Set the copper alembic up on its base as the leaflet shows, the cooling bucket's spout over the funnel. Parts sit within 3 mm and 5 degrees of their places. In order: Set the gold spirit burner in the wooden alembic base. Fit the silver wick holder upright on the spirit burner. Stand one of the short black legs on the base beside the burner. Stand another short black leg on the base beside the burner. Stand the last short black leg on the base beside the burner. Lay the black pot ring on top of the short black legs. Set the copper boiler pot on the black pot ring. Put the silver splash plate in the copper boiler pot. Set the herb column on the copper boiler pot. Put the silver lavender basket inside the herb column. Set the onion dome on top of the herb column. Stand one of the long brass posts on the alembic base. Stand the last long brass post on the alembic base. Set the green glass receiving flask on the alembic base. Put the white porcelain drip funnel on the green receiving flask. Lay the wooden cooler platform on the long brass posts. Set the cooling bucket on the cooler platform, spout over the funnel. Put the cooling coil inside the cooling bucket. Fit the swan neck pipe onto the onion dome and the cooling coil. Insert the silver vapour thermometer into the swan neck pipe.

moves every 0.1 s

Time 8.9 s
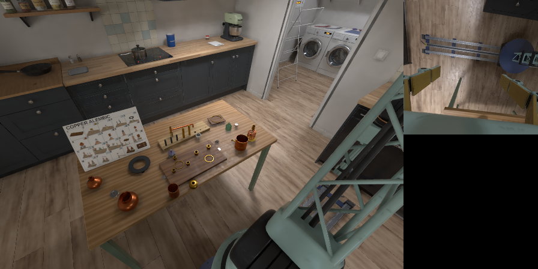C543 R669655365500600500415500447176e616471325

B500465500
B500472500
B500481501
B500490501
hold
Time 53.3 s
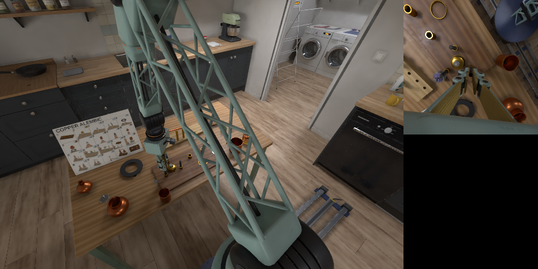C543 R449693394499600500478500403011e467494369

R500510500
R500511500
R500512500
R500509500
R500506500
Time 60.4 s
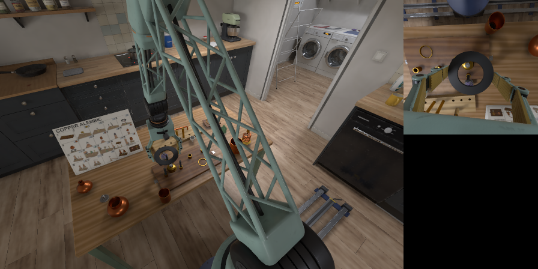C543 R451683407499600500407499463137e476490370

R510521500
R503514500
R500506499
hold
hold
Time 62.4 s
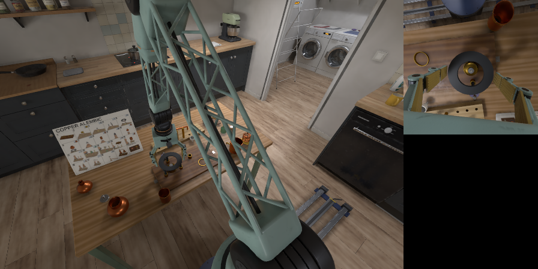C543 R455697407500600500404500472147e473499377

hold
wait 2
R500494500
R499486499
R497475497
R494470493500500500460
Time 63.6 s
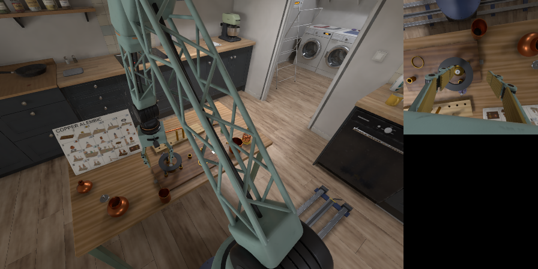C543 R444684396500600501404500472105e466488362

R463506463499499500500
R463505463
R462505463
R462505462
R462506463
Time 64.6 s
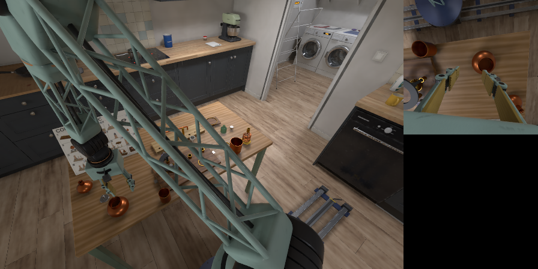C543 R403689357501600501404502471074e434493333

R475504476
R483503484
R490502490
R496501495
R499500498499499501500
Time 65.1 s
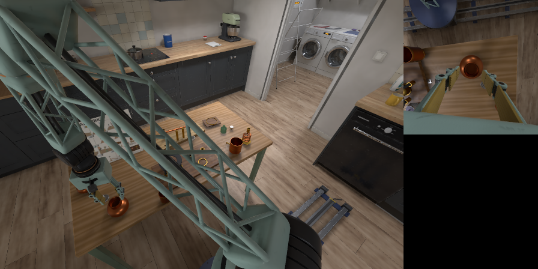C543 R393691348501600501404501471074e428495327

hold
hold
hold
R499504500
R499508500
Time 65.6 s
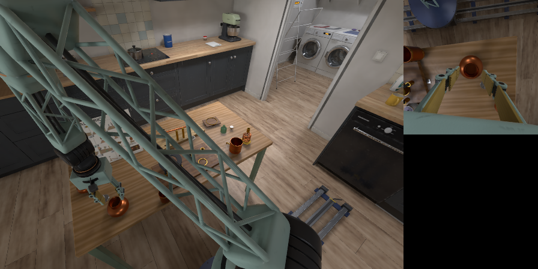C543 R393691347500600500404500471074e428496328

R499514500
R500517499
R500517499
R500515500500500501474
R500509500
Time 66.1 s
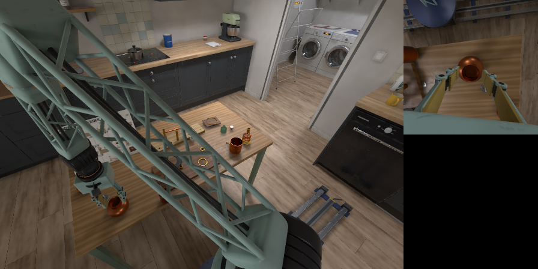C543 R393699347500600500404500471074e424502330

R500506500
hold
hold
hold
hold
R501493501
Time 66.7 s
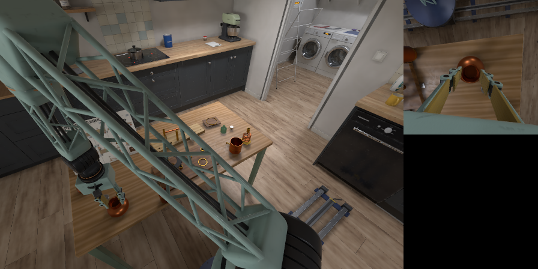C543 R393701347500600500404500471057e423503331

R502485503
R510477509
R518473518
R528473527
R533475533
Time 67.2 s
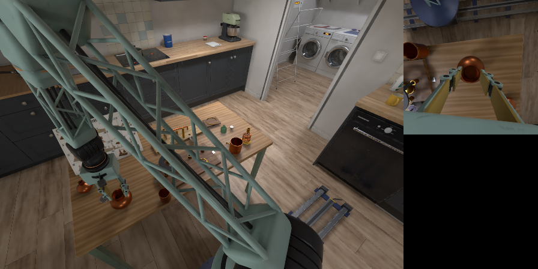C543 R400689354499600500405499470057e434493334

R536478536
R537478537
R537478537
R537477536
R537477536
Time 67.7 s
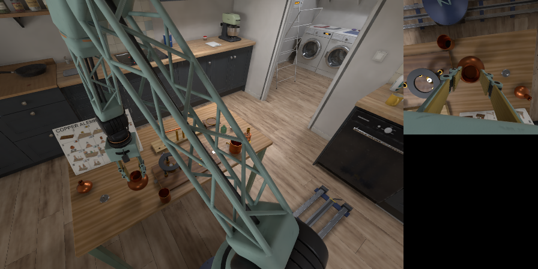C543 R420678373498600499404498470057e454484344

R537478536
R537480537
R538481538
R538482538
R537484537
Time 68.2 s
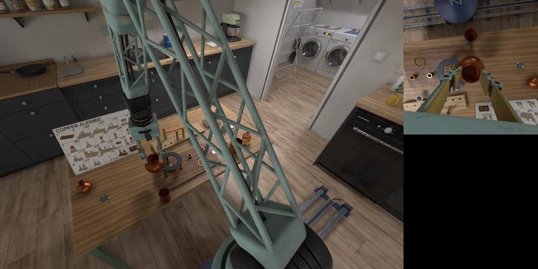C543 R441667393498600499404498471057e473477352

R534490534
R530498530
R522511522
R515521515
R507522508
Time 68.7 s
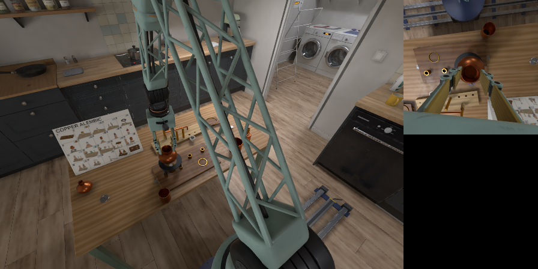C543 R455670406499600499404498471057e482479362

R502514502
R499506500
hold
hold
hold
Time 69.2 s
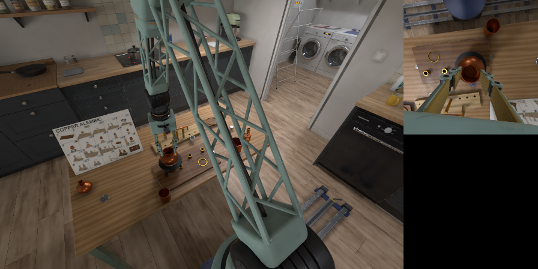C543 R455674407500600500404500471057e481482364

hold
R500502500
R500505500501500500500
R500507500
R500506499
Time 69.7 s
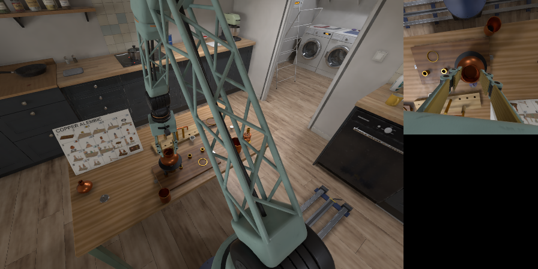C543 R455676407500600501404500471057e480483365

R500505499
R500503500
R500501500
hold
hold
hold
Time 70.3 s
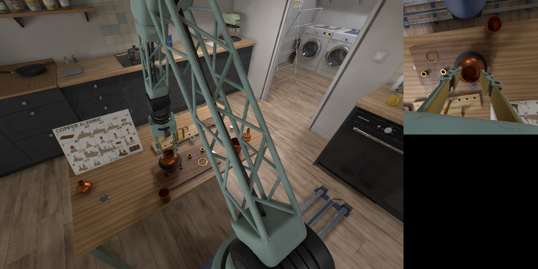C543 R455678407499600501404500471057e479484366

R500501500500500500510
R500501500500500500509
hold
hold
hold
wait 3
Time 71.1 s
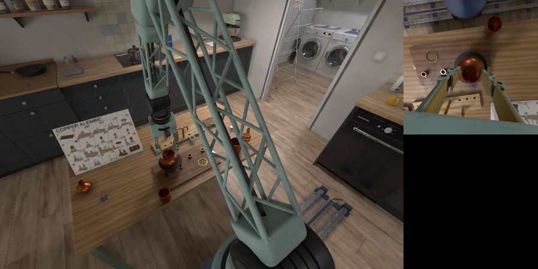C543 R455678407499600501404500471067e479485366

R500493500
R500484500
R499473499
R496467498
R488469494
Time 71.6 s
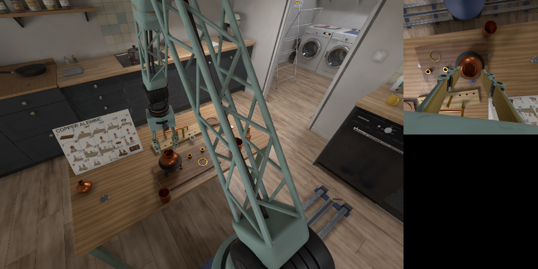C543 R454666406499600501404500471067e482478360

R478477488499500500463
R469494484
R463508481
R459519479
R457523477500500500500
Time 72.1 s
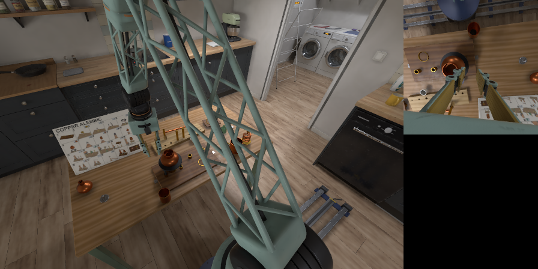C543 R436667397500600501404500471031e472477353

R456523476
R456523477
R456523477
R456524477
R456524477499500502500
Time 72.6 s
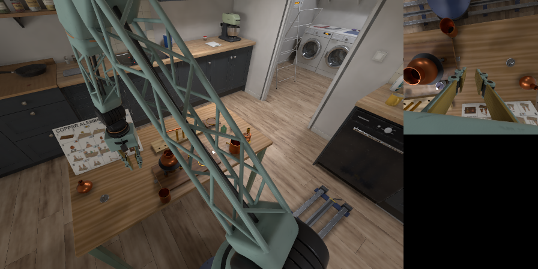C543 R412679385501600501404502471030e452488349

R456523477
R456523476
R456523476
R456524477
R456523477
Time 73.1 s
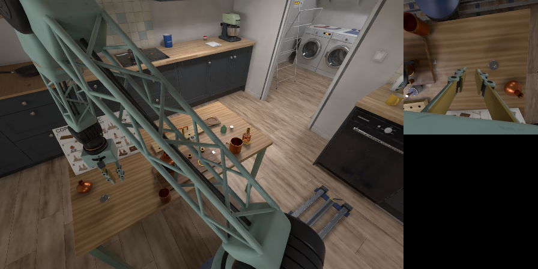C543 R388692373502600500404502471030e433501342

R457523477
R458522478
R463520481
R471516484
R480511489
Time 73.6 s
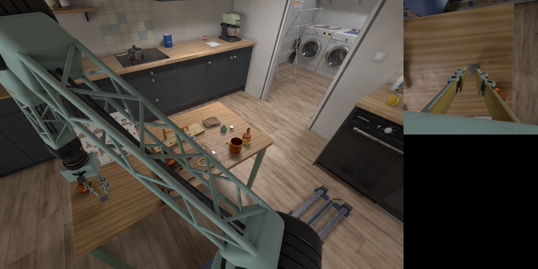C543 R369702363501600500404501471030e418513335

R488506494
R494503498
R498501500
hold
hold
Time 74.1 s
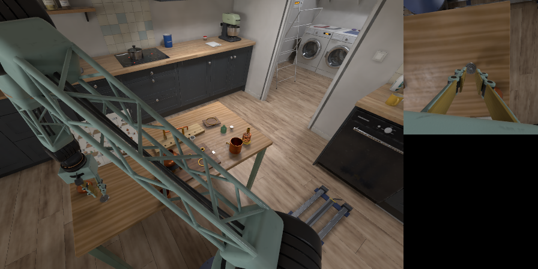C543 R367703362500600500404500471030e416515334

hold
hold
R501505500
R501510500
R500515500
R500516500
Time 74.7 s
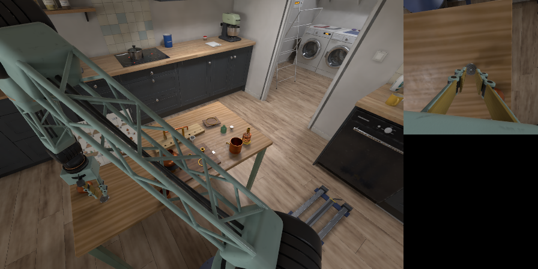C543 R367707362500600500404500471030e415517335

R500512500
R500507500
R500503500
hold
hold
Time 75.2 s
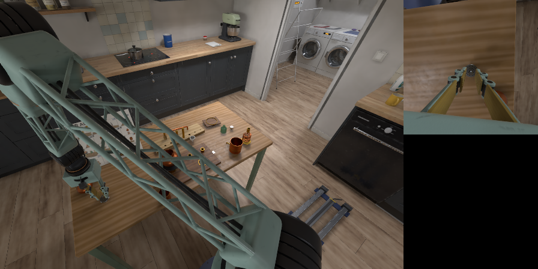C543 R367711362500600500404500471030e413520336

R500500500500500500479
R500500500
hold
hold
hold
hold
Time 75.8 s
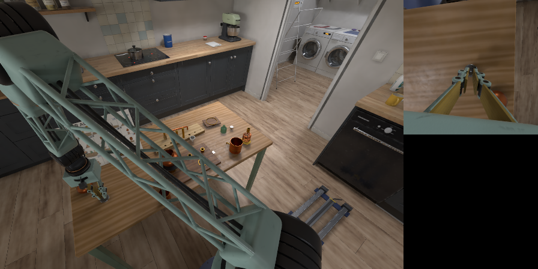C543 R367710362500600500404500471013e413520336

hold
hold
R500493500
R502486501
R511477506
R522474511
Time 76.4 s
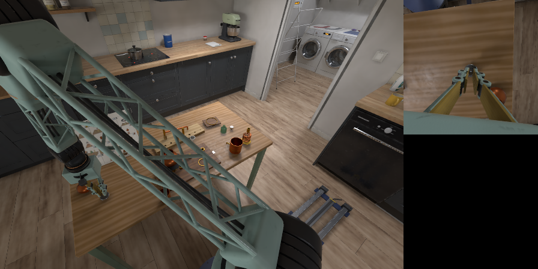C543 R369705363499600501404500471013e417515336

R533472517
R539473521
R541474523
R542474523
R542475523
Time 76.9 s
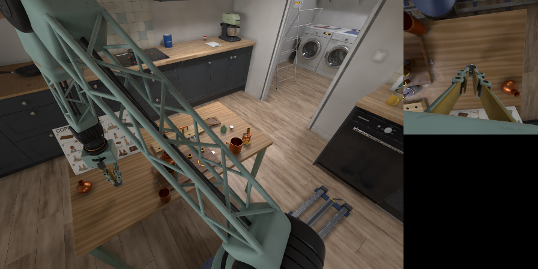C543 R391689374498600500404498471013e433500342

R543475522
R542474522
R542474523
R542475523
R542474523
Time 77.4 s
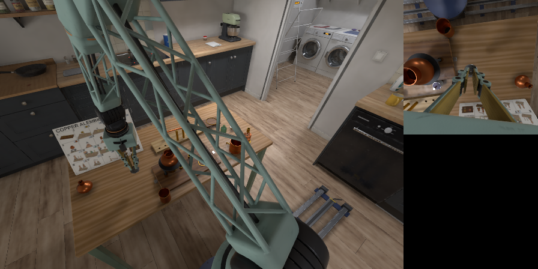C543 R414675386498600500404498471013e452487348

R542474523
R542474523
R543475523
R542474523
R541475523
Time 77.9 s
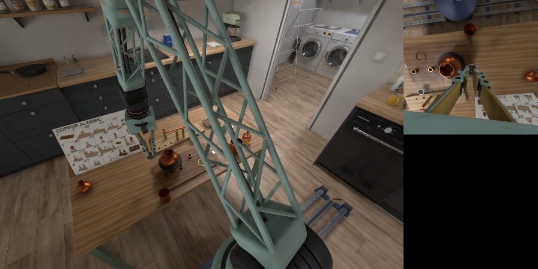C543 R434663396498600500404498471013e472476350

R540477522
R538487520
R534499518
R525514514
R516522510
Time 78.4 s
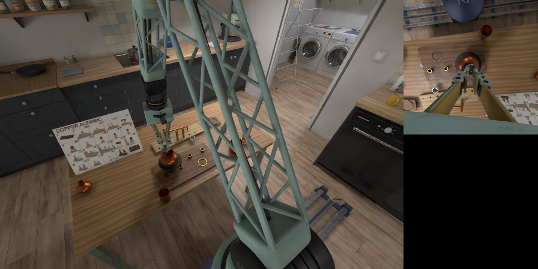C543 R454660406499600499404498471013e485473355

R508521505
R503514502
R500506500
hold
hold
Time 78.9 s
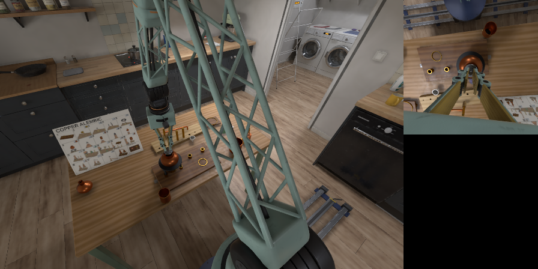C543 R455665407500600500404500471013e484477359

hold
hold
R500503500
R500507500
R500510500
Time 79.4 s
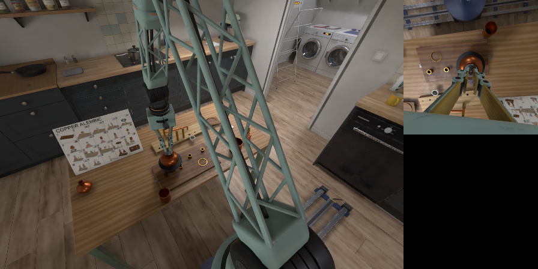C543 R455667407500600500404500471013e483478360

R500510500
R500511500
R500512500
R500510500
R500506500
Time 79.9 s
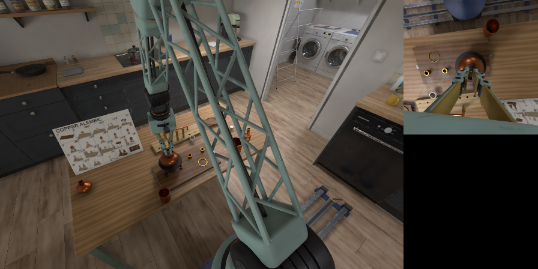C543 R455673407500600500404500471013e481481363

hold
hold
R500501500500500500510
R500501500500500500509
hold
hold
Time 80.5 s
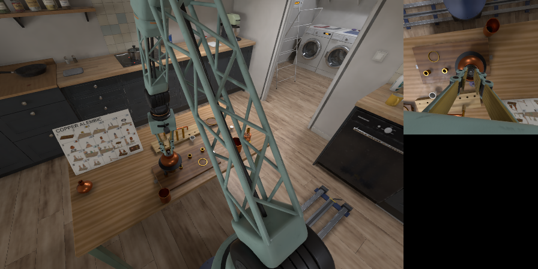C543 R455673407500600500404500471022e481482364

hold
hold
R500493500
R500486499
R500475496
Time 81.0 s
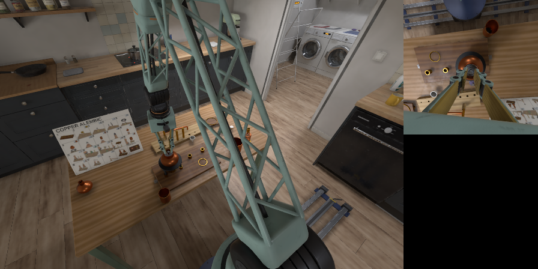C543 R455669407500600500404500471022e482480362

R500470492500500500540
R500473482500500499540
R499484473499500499540
R497502467499500500539
R498516464
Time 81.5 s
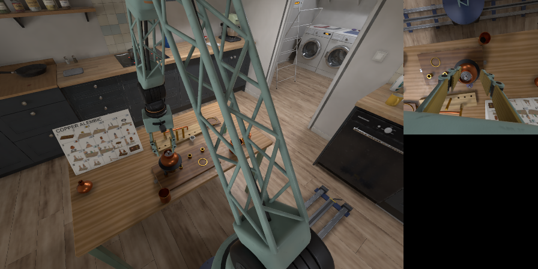C543 R454661396500600501404500471064e483471351

R498527462
R498532461
R499534461
R499534461
R499532461
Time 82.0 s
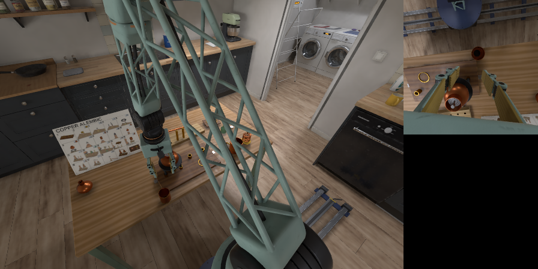C543 R453679373500600501404500471074e471478352

R498531463
R499527468
R499521475
R499513484
R499507490
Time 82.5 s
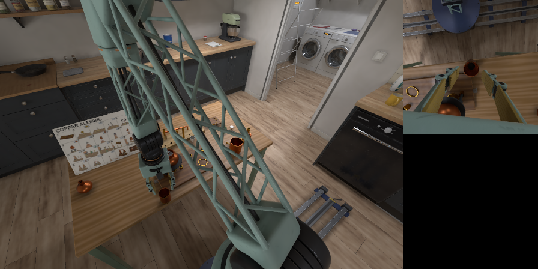C543 R453691360500600501404500471074e457488354

R499503496
R499501499
hold
hold
hold
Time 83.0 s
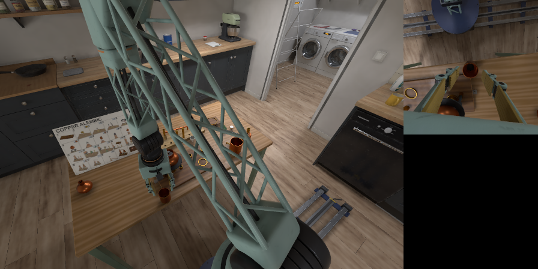C543 R452691359500600500404500471074e456489355

R500504500
R500509500
R500516501
R500519500
R500518500
